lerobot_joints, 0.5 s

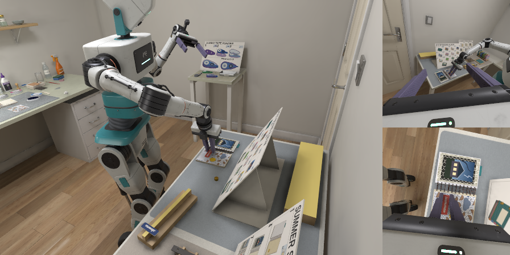R joints 83 29 -116 97 -100 44 -5, 445 -56 27, 8 30 -95, 97 -24 0, 20. L joints -21 47 68 129 -55 89 -8, 314 314 416, 55 -76 -36, -66 -65 37, 128. Torso joints 389. Base. Camera 605 -1027 704, -22 85 -49, 97 22 -6
{"right_j1.pos": 82.7, "right_j2.pos": 29.2, "right_j3.pos": -116.1, "right_j4.pos": 97.0, "right_j5.pos": -99.7, "right_j6.pos": 43.8, "right_j7.pos": -4.8, "right_grip.pos": 16, "left_j1.pos": -20.6, "left_j2.pos": 46.7, "left_j3.pos": 68.0, "left_j4.pos": 129.0, "left_j5.pos": -55.4, "left_j6.pos": 88.7, "left_j7.pos": -7.7, "left_grip.pos": 100, "t1.pos": 389.0, "forward.pos": 0.0, "left.pos": 0.0, "turn_left.pos": 0.0}

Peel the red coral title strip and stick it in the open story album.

{"right_j1.pos": 82.4, "right_j2.pos": 29.2, "right_j3.pos": -116.0, "right_j4.pos": 96.7, "right_j5.pos": -99.6, "right_j6.pos": 43.6, "right_j7.pos": -5.2, "right_grip.pos": 27, "left_j1.pos": -20.6, "left_j2.pos": 46.7, "left_j3.pos": 68.0, "left_j4.pos": 129.0, "left_j5.pos": -55.4, "left_j6.pos": 88.7, "left_j7.pos": -7.7, "left_grip.pos": 100, "t1.pos": 389.0, "forward.pos": 0.1, "left.pos": 0.0, "turn_left.pos": 0.0}
